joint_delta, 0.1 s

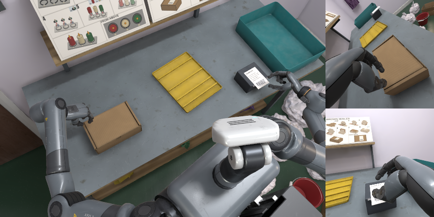R joints -58 36 32 86 -17 49 110, 214 -621 154, 69 41 -59, 69 -60 40, 13, tips 17 26 123, 25 67 125, 6 44 75, -13 40 67. L joints 46 45 -34 80 94 -84 -67, 601 176 147, 1 -1 -100, 13 99 -1, 7, tips 17 -30 124, 25 -63 125, 6 -44 75, -13 -40 67. Torso joints 657. Base. Camera 59 226 1189, 32 -30 -90, -64 -76 3

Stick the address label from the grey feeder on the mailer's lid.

R559513473398515537467501t500500500i500500500m500500500r500499500 L500499500498500500499501t499501500i500500500m500500500r500501500 B500500500
